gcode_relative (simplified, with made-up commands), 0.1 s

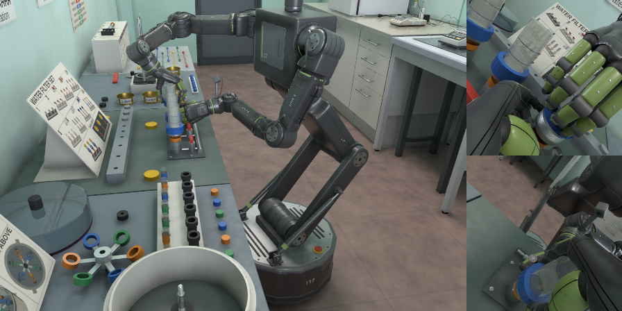R 431 -190 902, -1 1 -100, -99 14 1, 52, tips 15 13 124, 21 81 126, 4 80 125, -13 74 121, -28 76 109. L 424 -184 858, 61 -76 -22, -78 -63 1, 35, tips 15 -12 124, 15 -80 125, 6 -44 74, -9 -40 66, -21 -39 59. Base. Camera 822 1194 1409, -38 -80 -47, -90 43 1

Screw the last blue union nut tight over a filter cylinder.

T1 G91 G1 X-0.2 Y0.1 Z-3.0 A-0.2 B-0.1 C6.8 S37.4
T2 G91 G1 X0.0 Y0.0 Z0.0 A0.0 B0.0 C0.0 S30.0
T2 M100 (thumb) 0.0 -2.1 0.0
